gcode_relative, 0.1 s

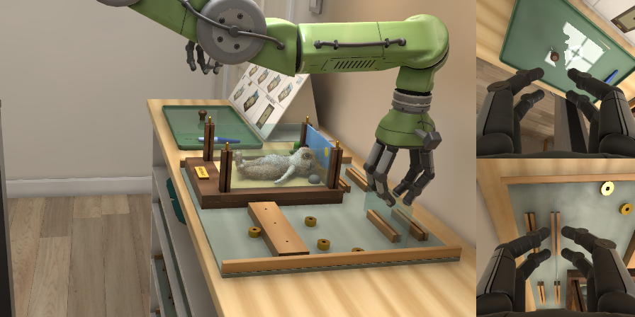R 605 -219 85, 0 0 -100, -100 0 0, 14, tips 18 -15 146, 18 16 147, -18 16 147, -18 -15 146. L 405 476 156, -8 -4 -100, 50 -87 0, 32, tips 19 24 147, 18 -24 146, -18 -24 147, -18 24 147. Base. Camera 108 -1015 455, 25 91 -34, 97 -24 7

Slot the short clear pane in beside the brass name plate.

T1 G91 G1 X0.2 Y0.2 Z-0.6 A-0.2 B0.0 C0.0 S15.1
